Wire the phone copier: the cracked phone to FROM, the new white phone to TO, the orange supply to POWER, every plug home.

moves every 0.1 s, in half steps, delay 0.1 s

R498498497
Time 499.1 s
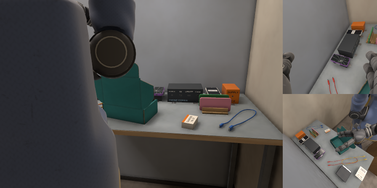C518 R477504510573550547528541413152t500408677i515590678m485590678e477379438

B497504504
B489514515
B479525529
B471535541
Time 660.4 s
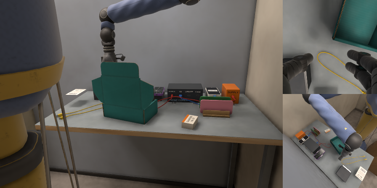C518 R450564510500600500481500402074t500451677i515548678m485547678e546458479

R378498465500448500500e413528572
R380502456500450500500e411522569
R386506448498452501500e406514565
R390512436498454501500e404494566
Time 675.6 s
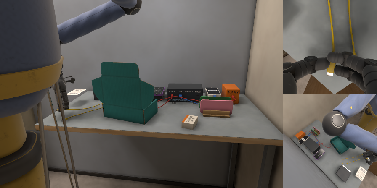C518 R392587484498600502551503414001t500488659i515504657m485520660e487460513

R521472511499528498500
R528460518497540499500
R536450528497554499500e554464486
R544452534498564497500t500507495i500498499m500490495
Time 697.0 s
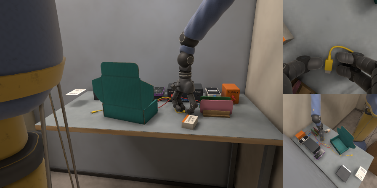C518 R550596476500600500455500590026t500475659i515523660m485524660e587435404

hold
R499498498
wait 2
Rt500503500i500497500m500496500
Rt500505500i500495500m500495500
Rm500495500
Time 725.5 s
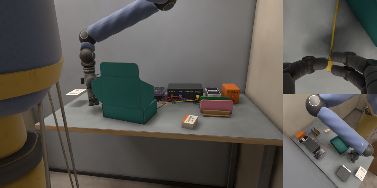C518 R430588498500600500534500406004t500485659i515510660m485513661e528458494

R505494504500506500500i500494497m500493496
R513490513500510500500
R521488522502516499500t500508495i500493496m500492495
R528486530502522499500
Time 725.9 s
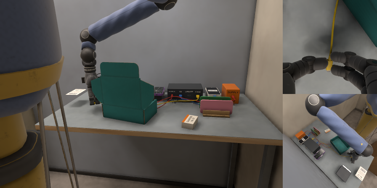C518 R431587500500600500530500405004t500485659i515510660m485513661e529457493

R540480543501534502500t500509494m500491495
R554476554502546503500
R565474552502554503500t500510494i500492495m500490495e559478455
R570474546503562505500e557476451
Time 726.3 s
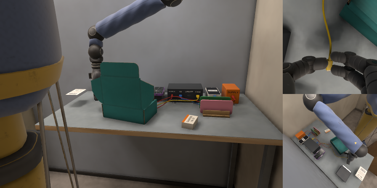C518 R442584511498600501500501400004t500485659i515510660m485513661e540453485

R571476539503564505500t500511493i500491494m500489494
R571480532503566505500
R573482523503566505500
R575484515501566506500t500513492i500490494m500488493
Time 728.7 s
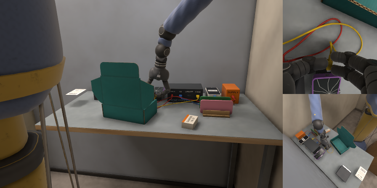C518 R517585509485598514403483518004t500485659i515510660m485513661e582437425

R502498508
R502500508
R500500507501500497500
R500498507
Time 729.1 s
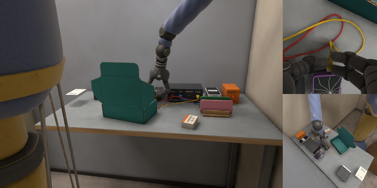C518 R518586511486598514403483518004t500485659i515510660m485513661e581437426

hold
hold
hold
R500498500
hold
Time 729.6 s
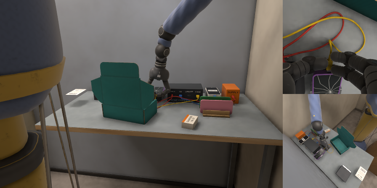C518 R518586512486598514403484518004t500485659i515510660m485513661e581438427

R501500502
hold
R499502503
hold
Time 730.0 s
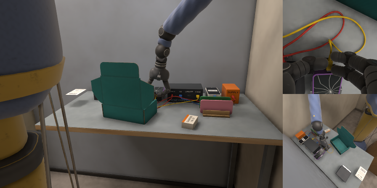C518 R518586512486598515403484518004t500485659i515510660m485513661e581438427

R500502504
hold
R500500504
hold
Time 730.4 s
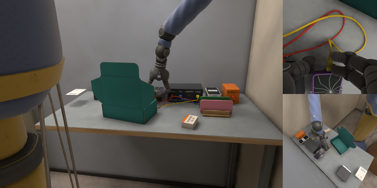C518 R518587513486598515403484518004t500485658i515510661m485513661e581438428

hold
hold
R499496503494500501500
R500494504488500503500
hold
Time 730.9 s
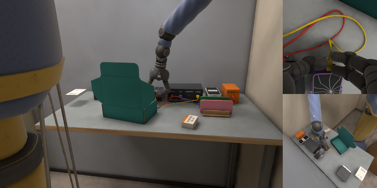C518 R518586513486598513403484518004t500485658i515510660m485513661e580438428

R500496504
hold
R499498503
hold
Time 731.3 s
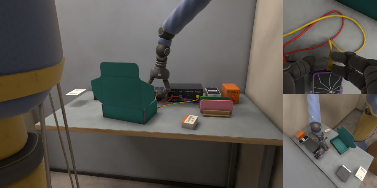C518 R518586513485598509403484519004t500485658i515510660m485513661e580439430

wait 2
Rt500517488i500485490m500484491
R500496500t500518488
R499496503m500483491
R500498504
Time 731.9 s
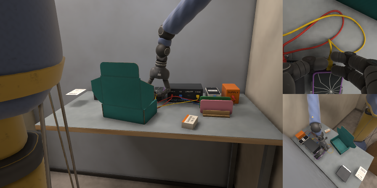C518 R518586513485598509403484519004t500485658i515510660m485513661e580439430

R500498507
hold
R501496509
hold
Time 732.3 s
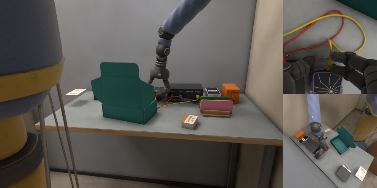C518 R518586514485598509403484519004t500485659i515510661m485513661e580439430

hold
R499498503
R498498497
hold
R498498497498500501500
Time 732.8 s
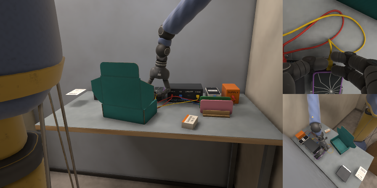C518 R518586514485598510403484519004t500485659i515510661m485513661e580439430

hold
hold
Rt500514491i500488493m500487494
Rt500505497i500496498m500495498
Rt500499500i500501500m500501500
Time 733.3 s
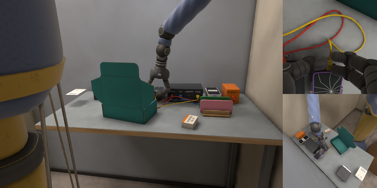C518 R518586514485598509403483519004t500485659i515510661m485513661e580439430

Rt500498500i500502500m500502500
Rt500496500i500504500m500504500
R499496498t500495500i500505500m500505500
R499496498t500489501i500514500m500511500
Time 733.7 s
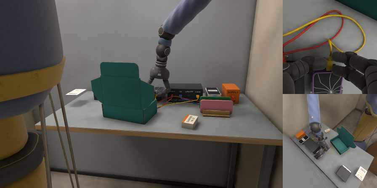C518 R518586513485598509403483519009t500483659i515512661m485516661e580439430

Rt500486500i500517499m500515499
Rm500512499
hold
Rt500498500
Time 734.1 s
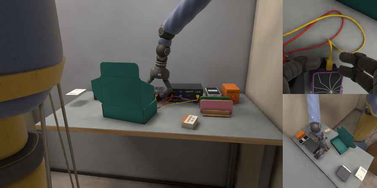C518 R518586513485598509403483519039t500469659i515529660m485530660e580439430

hold
R499494498
R500488496497500499500
R501478495
R501466495496500500500
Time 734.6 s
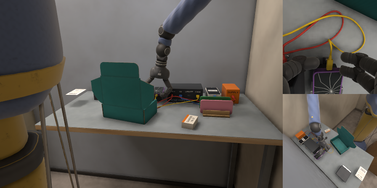C518 R518585513485599508403484519040t500468659i515530660m485531660e580438429

R502456492494500501500
R499442487493500497500
R494428483495500491500
R489416478495502489500e505498485
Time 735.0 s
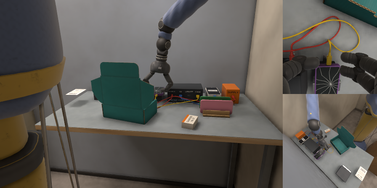C518 R519574511486599504403486520040t500468659i515530660m485531660e581436426

R487410475494502487500
R487408475494500487500
R489414478496500486500
R491432482495502489500
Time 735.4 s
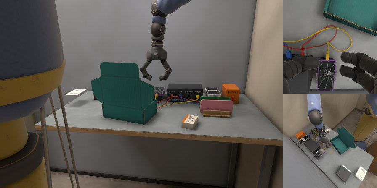C518 R517556506495600502402495521040t500468659i515530660m485531660e582435423

R492450486498502492500
R493472493
R497488495
R498498497497500499500
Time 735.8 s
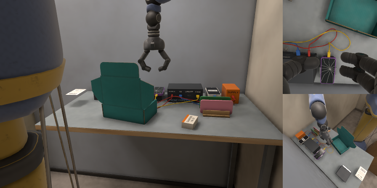C518 R516547504500600501403499522040t500468659i515530660m485531660e582435423

hold
hold
R498496497
hold
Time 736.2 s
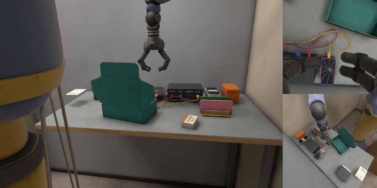C518 R516547504500600500403500522040t500468659i515530660m485531660e582435424

hold
hold
hold
hold
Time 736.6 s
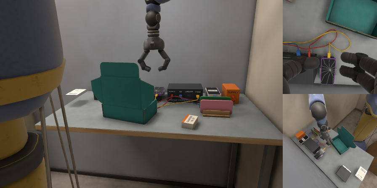C518 R516547504500600500403500522040t500468659i515530660m485531660e582435424

hold
hold
hold
hold
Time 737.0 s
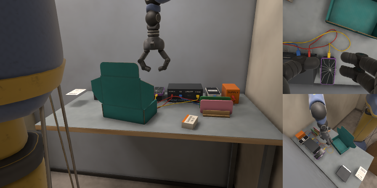C518 R516547504500600500403500522040t500468659i515530660m485531660e582435424

done
